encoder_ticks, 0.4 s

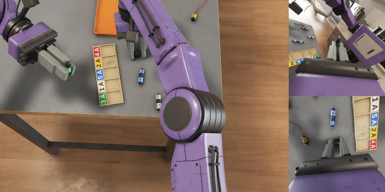R joints 106 9 45 36 -2 -119 54, 621 -197 16, -28 -2 -96, -6 100 0, 21. L joints 98 7 67 41 60 -131 152, 513 -35 158, -71 -69 -12, -67 62 41, 11. Torso joints 576. Camera 200 -170 769, 36 -4 -93, -11 -99 0
3250,2148,2565,2455,2025,690,2662,21,3160,2128,2810,2511,2736,559,3778,11,576

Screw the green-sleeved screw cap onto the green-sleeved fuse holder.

3258,2146,2567,2447,2038,669,2672,0,3160,2129,2810,2512,2736,559,3778,0,577
